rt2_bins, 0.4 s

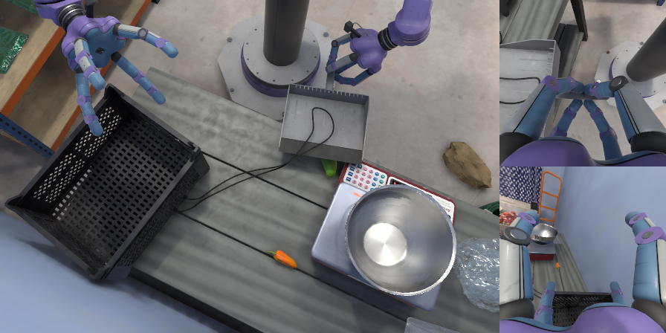R 640 -218 488, 61 79 -7, 71 -58 -40, 195, tips 0 -110 179, 109 0 179, 0 109 179, -109 0 179. L 259 192 72, 20 -62 -76, -72 -62 32, 20, tips 0 17 173, 15 6 173, -9 -23 176, -24 -8 175. Camera 958 97 1239, -28 -7 -96, -23 97 -1

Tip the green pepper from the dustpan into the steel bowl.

0 128 128 128 128 128 128 0 128 128 128 128 128 128 128 128 128 128 128 128 123 131 126 128 128 151 248 128 128 128 128 128 128 128 128 128 128 128 128
